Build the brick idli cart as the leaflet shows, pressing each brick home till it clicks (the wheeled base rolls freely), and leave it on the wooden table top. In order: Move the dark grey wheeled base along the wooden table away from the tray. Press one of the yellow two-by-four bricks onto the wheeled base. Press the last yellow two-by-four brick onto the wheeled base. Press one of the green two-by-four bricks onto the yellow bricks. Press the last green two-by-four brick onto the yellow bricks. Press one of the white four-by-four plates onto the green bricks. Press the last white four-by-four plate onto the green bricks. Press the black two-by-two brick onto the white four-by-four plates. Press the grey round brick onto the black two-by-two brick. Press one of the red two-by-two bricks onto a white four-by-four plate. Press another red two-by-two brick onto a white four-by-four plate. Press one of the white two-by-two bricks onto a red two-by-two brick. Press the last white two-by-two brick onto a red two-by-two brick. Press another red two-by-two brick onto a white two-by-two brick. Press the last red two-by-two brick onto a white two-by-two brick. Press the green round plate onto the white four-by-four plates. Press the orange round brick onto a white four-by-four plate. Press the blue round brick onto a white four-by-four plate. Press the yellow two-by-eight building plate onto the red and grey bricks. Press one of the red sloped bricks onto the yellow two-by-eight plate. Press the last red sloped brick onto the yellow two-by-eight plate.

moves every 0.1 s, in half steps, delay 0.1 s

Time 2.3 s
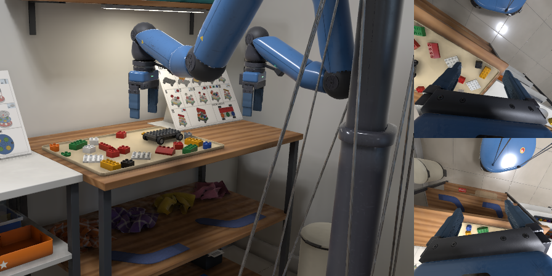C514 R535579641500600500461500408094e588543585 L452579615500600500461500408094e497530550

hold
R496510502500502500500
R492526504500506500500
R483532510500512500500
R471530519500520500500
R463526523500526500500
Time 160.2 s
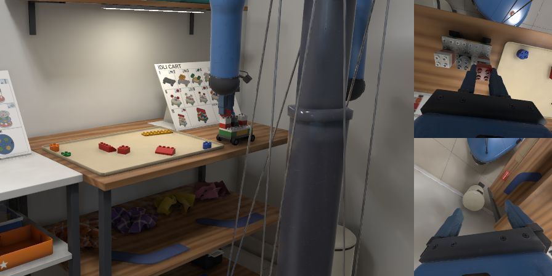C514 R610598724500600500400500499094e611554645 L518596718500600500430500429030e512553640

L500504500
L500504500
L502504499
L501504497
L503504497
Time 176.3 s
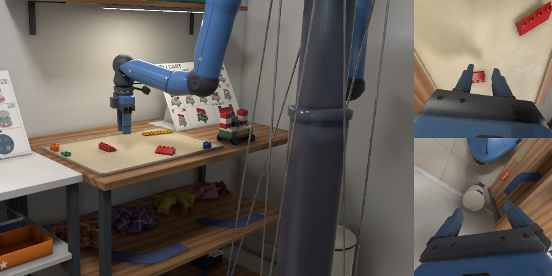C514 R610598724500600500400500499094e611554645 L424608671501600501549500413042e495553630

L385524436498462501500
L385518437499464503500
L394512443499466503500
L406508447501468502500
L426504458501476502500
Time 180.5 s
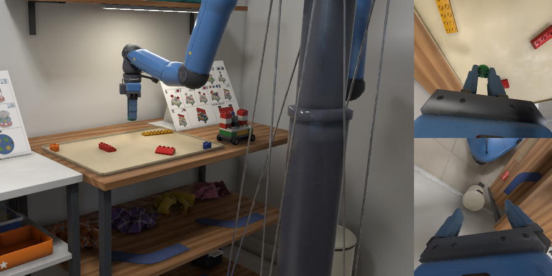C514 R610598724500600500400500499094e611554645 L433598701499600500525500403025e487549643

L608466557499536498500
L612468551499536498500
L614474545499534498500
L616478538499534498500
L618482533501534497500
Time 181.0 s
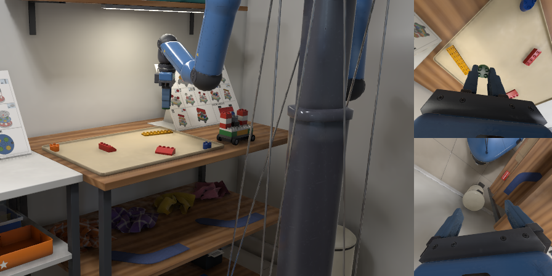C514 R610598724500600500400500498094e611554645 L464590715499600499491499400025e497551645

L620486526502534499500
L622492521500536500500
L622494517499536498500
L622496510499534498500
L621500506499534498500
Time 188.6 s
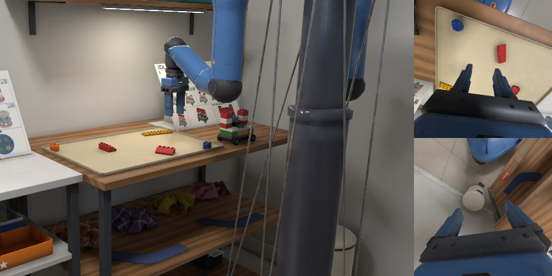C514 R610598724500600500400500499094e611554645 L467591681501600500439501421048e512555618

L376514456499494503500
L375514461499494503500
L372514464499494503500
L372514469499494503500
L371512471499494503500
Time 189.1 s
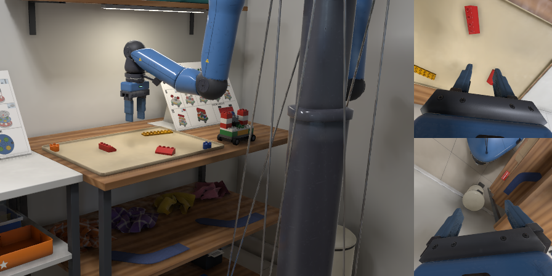C514 R610598724500600500400500499094e611554645 L434595669501600501443501418048e500554627

L369512474498494501500
L369510478498494501500
L369506483499494503500
L372504486501494502500
L379502487501496502500
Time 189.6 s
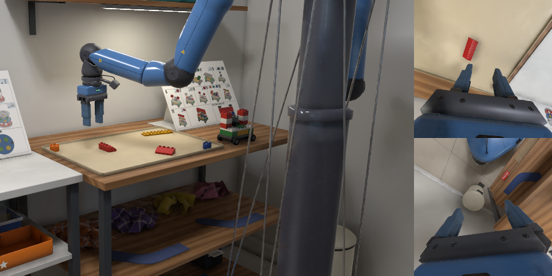C514 R610598724500600500400500498094e611554645 L399598662501600500448500414048e473546634

L393502490499496503500
L414500495499496503500
L435498500
L458498502501498502500
L477496501
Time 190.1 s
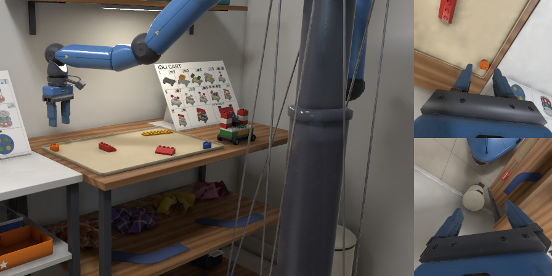C514 R610598724500600500400500498094e611554645 L373599660501600500451500413048e449529638

L489498500
hold
hold
hold
R500504500 L500504500
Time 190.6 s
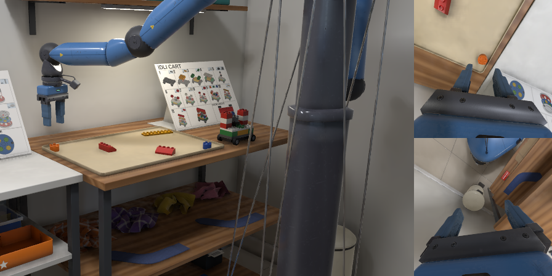C514 R610598724500600500400500498094e611554645 L370599660500600500452500412048e446526639

R500518500e500518500 L500516500e502520499
R500534500e500536500 L502532499e502540499
R500544500e500544500 L502546499e502546499
R500548500e499542498 L498550501e498540501
R500546500e499542498 L498546501e498540501
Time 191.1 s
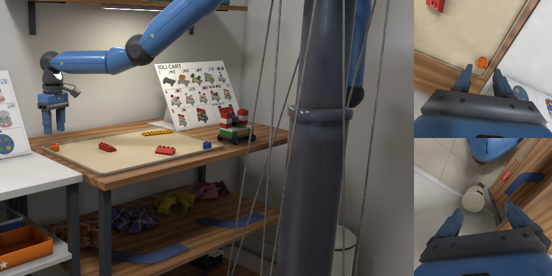C514 R610606724500600500400500499094e611560645 L370607660500600500452500412048e446532639

R500536500e500542500 L500536500e502544499
R500520500e501534502 L500520500e504536499
hold
hold
hold
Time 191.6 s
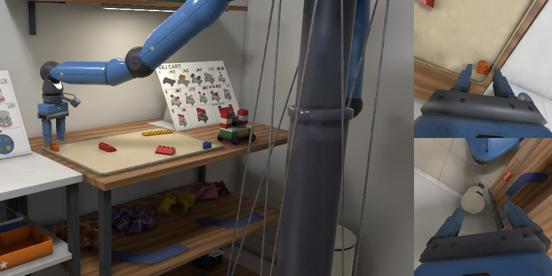C514 R610613724500600500400500499094e611569645 L370614660500600500452500412048e446541639

hold
hold
L500508500
L503518501
L503522501
L500520500
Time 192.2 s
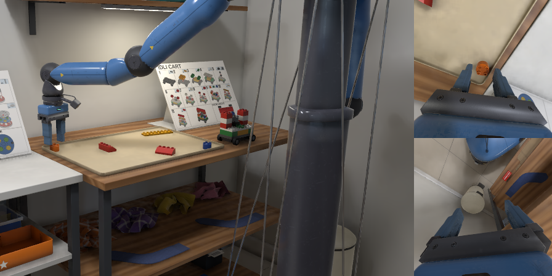C514 R610613724500600500400500498094e611569645 L370616660500600500452500412048e446541639

L500514500
L500508500
hold
hold
L500500500500500500460
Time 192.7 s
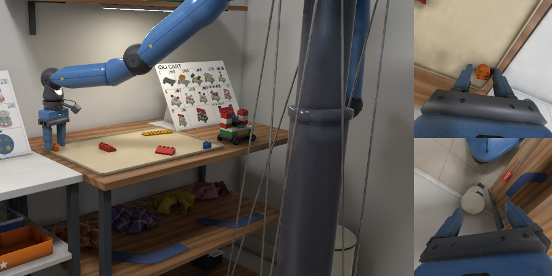C514 R610613724500600500400500499094e611569645 L370619660500600500452500412048e445539639

L500500500500500500460
L500498500500500500460
hold
hold
L500500500500500500465
hold
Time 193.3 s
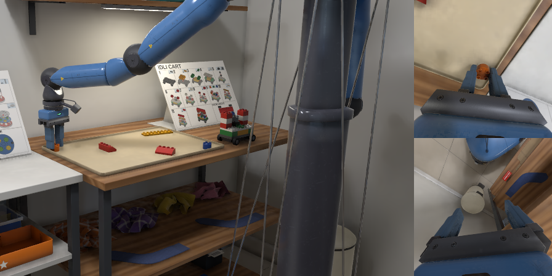C514 R610613724500600500400500499094e611569645 L370619660500600500452500412030e445539639

hold
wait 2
R500496500 L500496500
R500484500e500484500 L500484500e502486499
R500468500e500466500 L502468499e502470499
R502454499e500458500 L501454497e504462499
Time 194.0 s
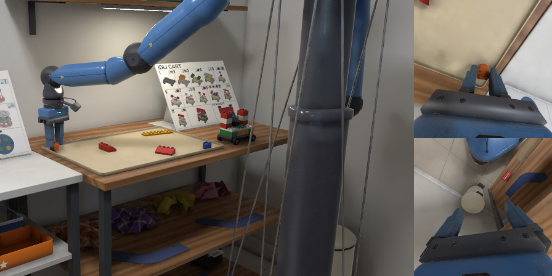C514 R610610724500600500400500499094e611568645 L370617660500600500452500412030e445539639

R502450499e501460502 L501450497e504464499
R500456500e501460502 L500454500e502462499
R500460500e500460500 L500460500e500462500
R500462500e500460500 L500464500e500462500
R500464500e500460500 L500464500e500462500
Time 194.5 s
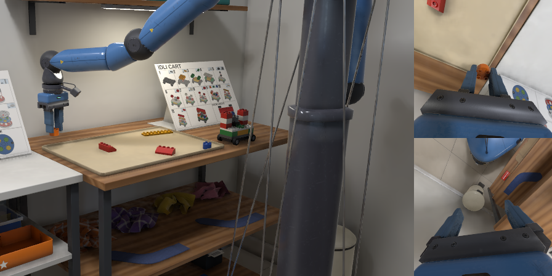C514 R610598724500600500400500498094e611557645 L370604660500600500452500412030e445528639

R500472500e499460498 L500470500e498458501
R500484500e499470498 L500484500e496466501
Le498484501
hold
hold
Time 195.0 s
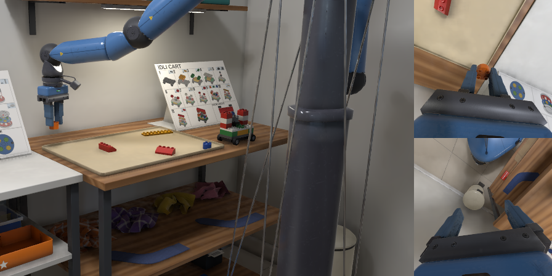C514 R610593724500600500400500499094e611549645 L371600660500600500452500412030e444519639

L500498500
hold
L508498503
L517498506500502500500
L537498511
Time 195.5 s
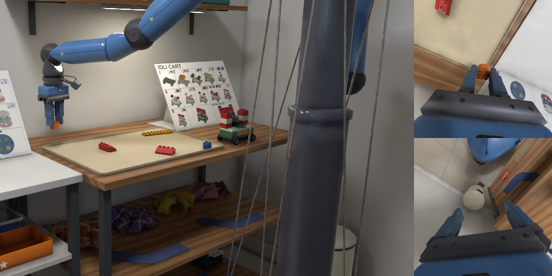C514 R610593724500600500400500499094e611549645 L371600661500600500452500412030e445520639

L557498519500502500500
L579496525500504500500
L595494529500506500500
L610492534500506500500
L620490539500506500500
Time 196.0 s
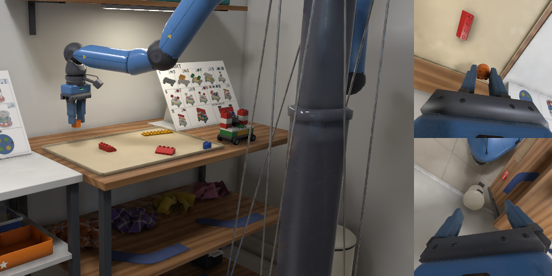C514 R610593724500600500400500499094e611549645 L391598667499600500448500414030e463535638

L623486540499506498500
L621482541501506497500
L623480540501506497500
L622480538499508498500
L620480539499508498500
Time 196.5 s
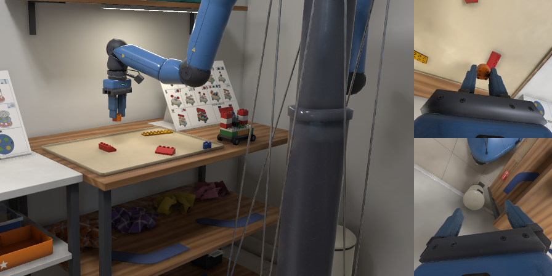C514 R610593724500600500400500498094e611549645 L424594677499600500444500417030e488546634

L623478540499506498500
L623480540502506499500
L621482541502506499500
L623484540499506498500
L623486540499506498500
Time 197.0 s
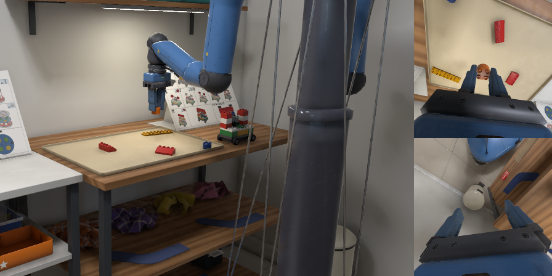C514 R610593724500600500400500499094e611549645 L457588688499600500439499421030e504550627

L621490541501506497500
L621494541501506497500
L622496543501506497500
L624498542499508498500
L623500540499508498500
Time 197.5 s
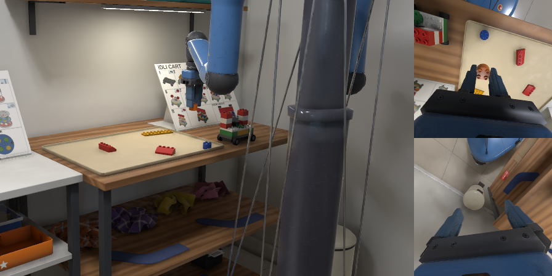C514 R610593724500600500400500498094e611549645 L490586699499600500434499425030e509550624

L621500541501506497500
L610500539502504499500
L594502532500504500500
L572504525501504497500
L552510518501504497500
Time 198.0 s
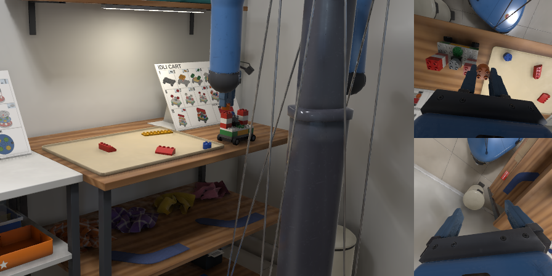C514 R610593724500600500400500499094e611549645 L519586708499600500430499428030e511550631

L530522512
L516536507
L507546502
L502550499
L500546500
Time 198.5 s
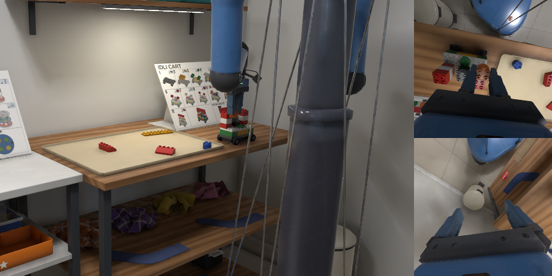C514 R610593724500600500400500498094e611549645 L525595710500600500429500429030e512549633

L500540500
L500528500
L500516500
L500508500
hold
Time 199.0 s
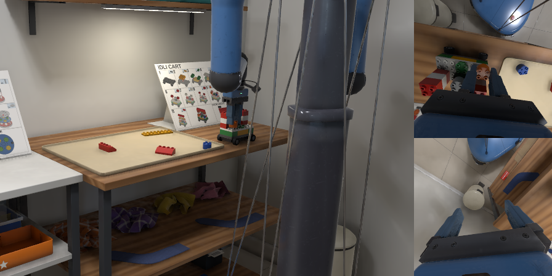C514 R610593724500600500400500499094e611549645 L525604710500600500429500429030e512549631

hold
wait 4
L498502505
L495504510
L497504510500498500500
L498502507
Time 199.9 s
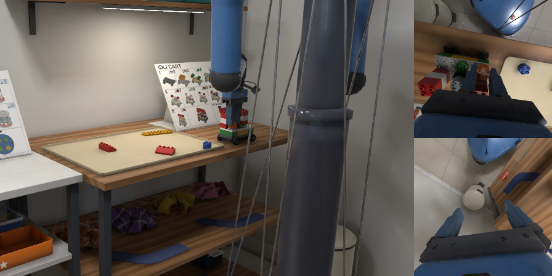C514 R610593724500600500400500499094e611549645 L525604712500600500429500429030e512549632

L499504503500500500500
L500506500
L500504500
L498502501
hold
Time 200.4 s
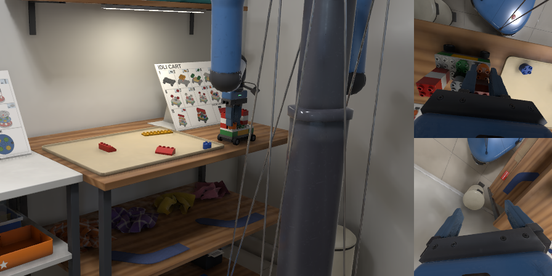C514 R610593724500600500400500499094e611549645 L525605712500600500430500429030e512549633

L496502501
L498504501
L498508501
L500512500
L498518501
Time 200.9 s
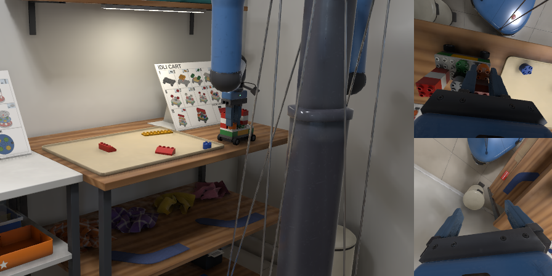C514 R610593723500600500400500499094e611549645 L525605712500600500430500429030e512549633

L497522499
L497522499
hold
hold
L497522497
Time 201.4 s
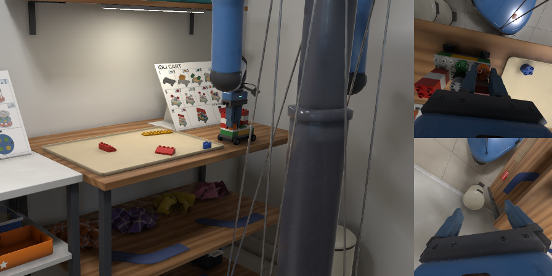C514 R610593723500600500400500499094e611549645 L525606713500600501430500429030e512549634

hold
L497520497
L497510497
L495500498498500501510
L497498499498500501509
hold
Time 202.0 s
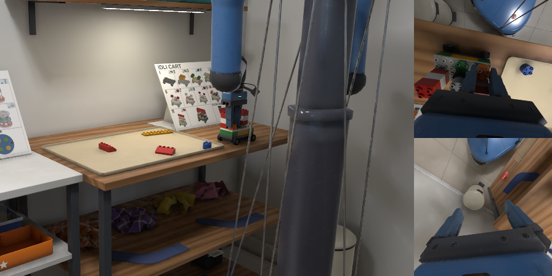C514 R610593724500600500400500498094e611549645 L525606712500600501430500429030e512549633

hold
hold
hold
hold
hold
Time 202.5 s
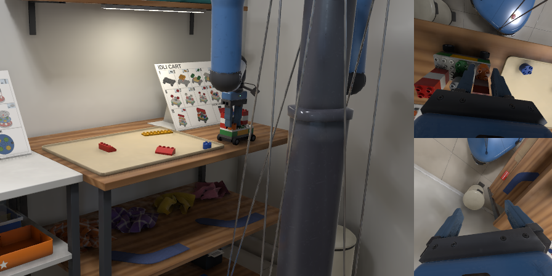C514 R610593724500600500400500499094e611549645 L525606712499600500430500429039e512549633

L500498500
L500488500
L499478498
L501468491500498500500
L500464478500496500500
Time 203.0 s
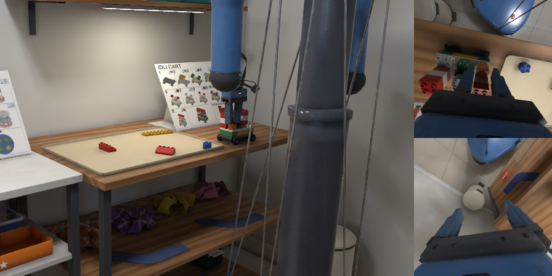C514 R610593724500600500400500499094e611549645 L525603712499600500430500429039e512549633

L495472459500490500500
L484484442500486500500
L467510431499482498500
L451534429499478498509
L437550437500478500500
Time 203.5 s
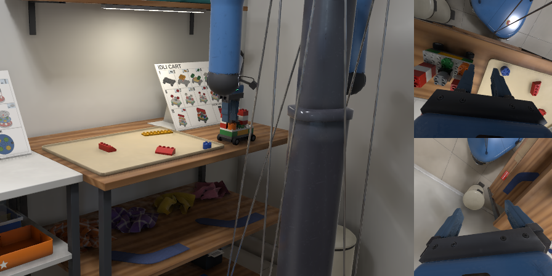C514 R610593724500600500400500498094e611549645 L519600698500600500439500421039e510550621

L433556449500478500500
L439552466498482501500
L448542482498488501500
L463528493501492502500
L480514497501494502500
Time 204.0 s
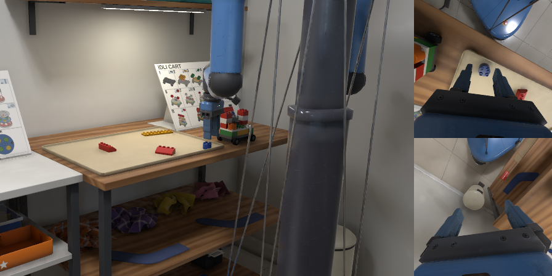C514 R610593724500600500400500499094e611549645 L503613688501600499453500412048e511549609

L491504499
hold
hold
hold
hold
L501510502
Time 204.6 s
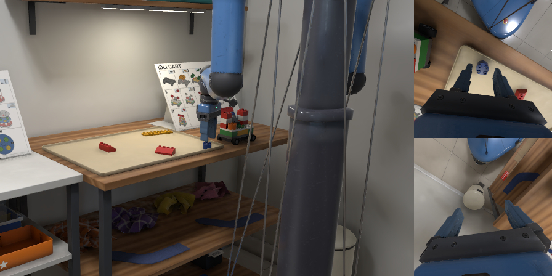C514 R610593724500600500400500498094e611549645 L501614688500600500455500411048e512549609

L500518500
L500522500500498500500
L500522500
L500514500
L500508500500500500460
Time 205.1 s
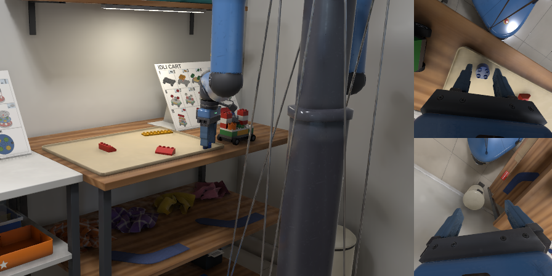C514 R610593724500600500400500498094e611549645 L501619688500600500456500410048e511549609

L500504500500500500460
L500500500500500500460
hold
L500500500500500500460
L500500500500500500469
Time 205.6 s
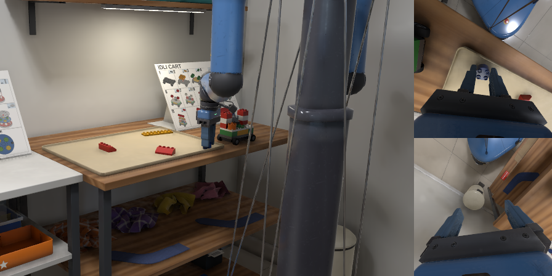C514 R610593724500600500400500499094e611549645 L501619688500600500456500410031e511549610

L500498500
L503490501
L510478505500502500500
L524462512500506500500
L539448523500508500500
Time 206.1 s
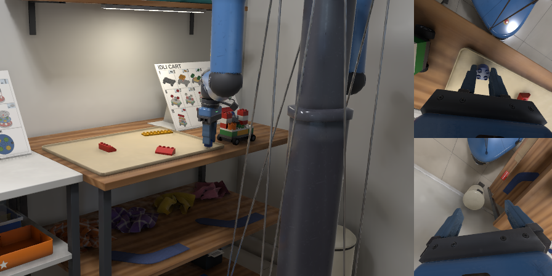C514 R610593724500600500400500499094e611549645 L503616689500600500455500411030e511549610

L555436536500510500500
L571430550499514498500
L580436563499516498500
L585446574499518498500
L583460581499518498500
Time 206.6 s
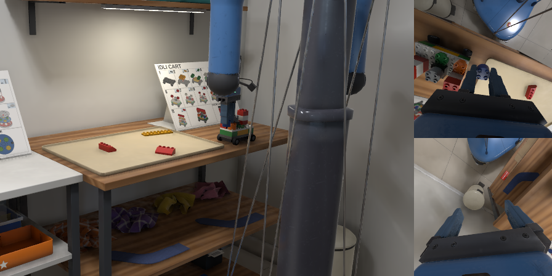C514 R610593724500600500400500499094e611549645 L521599702500600500444500417030e510550621

L578474585500518500500
L566494581502516499500
L554508573502514499500
L540518557501512497500
L528524543501508497500
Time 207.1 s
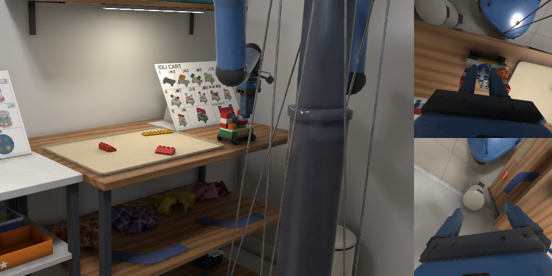C514 R610593724500600500400500498094e611549645 L540596723500600500432499427030e517547645

L515526526502504499500
L507524512
L502520506500502500500
L501514502
hold
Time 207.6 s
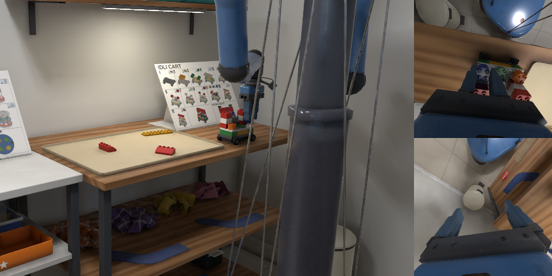C514 R610593724500600500400500498094e611549645 L543603728500600500429500429030e520544652

hold
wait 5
L498504501500498500500
L495506504500496500500
L495506504
L496506501
